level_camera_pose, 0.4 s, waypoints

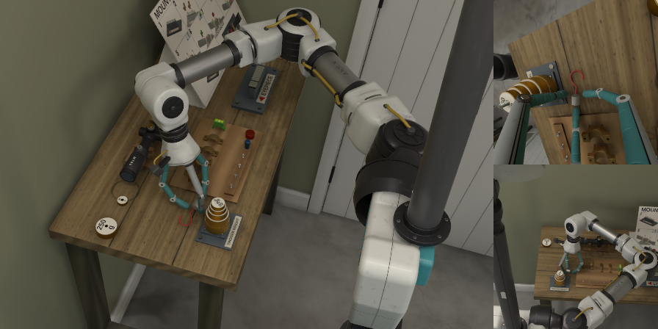R -33 1075 840, 24 96 -14, -46 23 86, 35, tips 0 -24 199, 20 11 199, -21 12 200. Camera 1092, 6 74 67, 100 -8 0
R492769460524596486454523586035t500500500i500500500m500500500

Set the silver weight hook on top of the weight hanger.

R492769460524596486454523585022t500508498i491496498m510494497
